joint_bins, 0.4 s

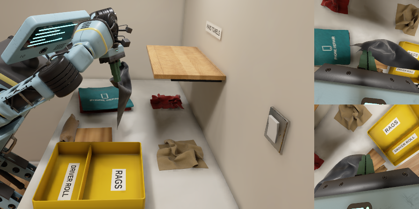R joints 157 23 -83 88 105 -112 -84, 509 -122 304, 21 -12 -97, -49 -87 0, 1. L joints 153 22 -75 89 102 -110 70, 509 92 305, 26 1 -97, 0 -100 -1, 2. Torso joints 278. Base. Camera 536 -1184 661, 11 91 -40, 99 -10 5

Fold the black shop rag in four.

128 128 128 128 128 128 128 0 129 128 128 127 129 128 128 0 128 128 128 128
